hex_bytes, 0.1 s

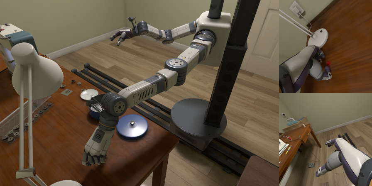R -174 553 1328, -72 57 -39, -48 0 88, 96, tips 15 -12 123, 24 105 124, 6 106 125, -10 40 66, -21 39 60. L -155 629 427, 0 100 0, 53 0 85, 21, tips 17 -22 106, 17 -71 108, 6 -44 74, -10 -40 66, -22 -39 59. Base. Camera 646, 0 61 80, 100 0 0

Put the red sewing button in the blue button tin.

80080080080080080000080080080080080080080080080080080080080080080080280080D800800800C7A800800800800800800800800800800800800800800800800800800
